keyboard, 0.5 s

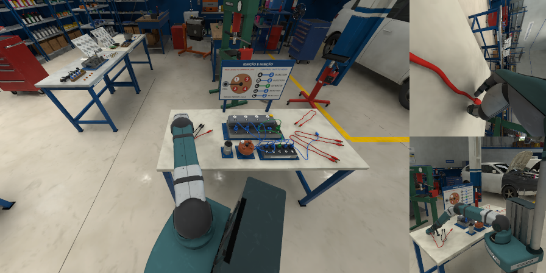R -162 810 910, 41 76 51, -78 0 62, 13, tips 15 27 124, 15 67 125, 7 44 66. Base. Head -65 46. Camera 1626, 0 72 69, 100 0 0

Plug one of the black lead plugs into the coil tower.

> r11 middle 0 -1 4
